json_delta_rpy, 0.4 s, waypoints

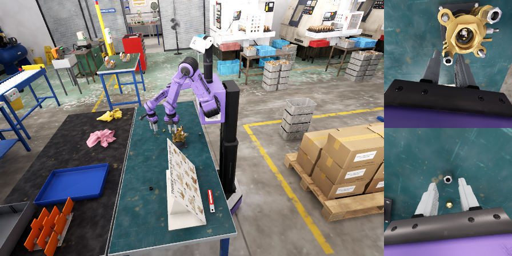R 496 -78 68, 0 0 -100, 63 -78 0, 40. L 327 117 159, 1 0 -100, -98 20 -1, 29. Base. Camera 236 1339 982, -3 -83 -55, -100 8 -6

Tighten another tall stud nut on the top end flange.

{"right": {"position": {"x": 0.1, "y": 0.2, "z": 0.0}}, "left": {"position": {"x": 0.1, "y": 0.4, "z": -0.2}, "rotation": {"roll": 0.0, "pitch": 0.0, "yaw": -0.2}, "grip": 0.00}}
